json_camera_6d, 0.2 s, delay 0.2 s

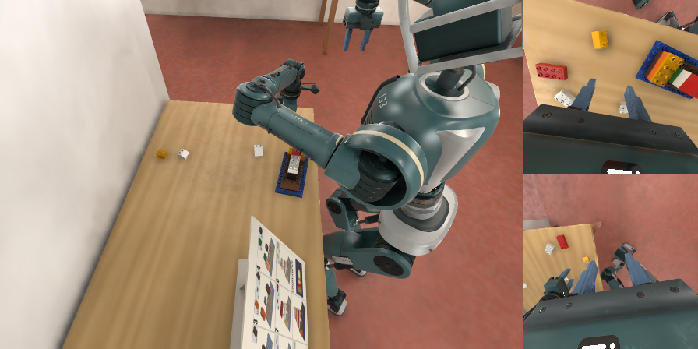R 324 -447 990, -2 60 80, 100 -5 6, 50. L 97 -199 1059, -1 61 79, -8 79 -61, 52. Base. Camera 815, 2 -61 -79
{"right": {"position": [0.324, -0.447, 0.990], "rotation": [-0.074, -0.796, 0.601, 0.997, -0.047, 0.061], "gripper": 0.050}, "left": {"position": [0.097, -0.199, 1.059], "rotation": [0.997, 0.071, -0.042, -0.082, 0.788, -0.611], "gripper": 0.052}, "base": [0.000, 0.000, 0.000]}

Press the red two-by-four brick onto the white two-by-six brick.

{"right": {"position": [0.324, -0.447, 0.990], "rotation": [-0.074, -0.795, 0.602, 0.997, -0.047, 0.061], "gripper": 0.050}, "left": {"position": [0.089, -0.235, 1.105], "rotation": [0.837, -0.472, 0.279, 0.546, 0.676, -0.495], "gripper": 0.052}, "base": [0.000, 0.000, 0.000]}
